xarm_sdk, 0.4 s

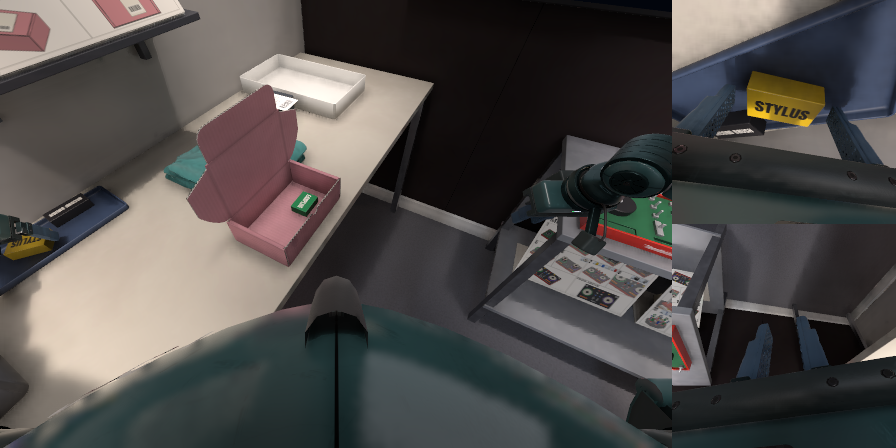R 447 -378 115, 38 1 -93, 0 100 1, 28. L 439 687 33, 41 16 -90, -36 93 -1, 100. Base. Head 0 52. Camera 105 0 530, 62 0 -79, 0 -100 0
right.set_servo_cartesian([447.4, -377.6, 114.9, 179.3, 22.1, 179.8])
right.set_gripper_position(217)
left.set_servo_cartesian([438.8, 687.2, 33.0, -179.7, 26.1, -158.5])
left.set_gripper_position(770)
base.move(0.0, 0.0, 0.0)
head.move(0.1, 52.0)

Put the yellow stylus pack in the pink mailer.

right.set_servo_cartesian([447.3, -377.7, 114.9, 179.3, 22.1, 179.7])
left.set_servo_cartesian([445.2, 689.9, 25.4, -179.9, 26.1, -158.7])
left.set_gripper_position(379)
base.move(0.0, -0.2, 0.0)
head.move(0.2, 51.9)
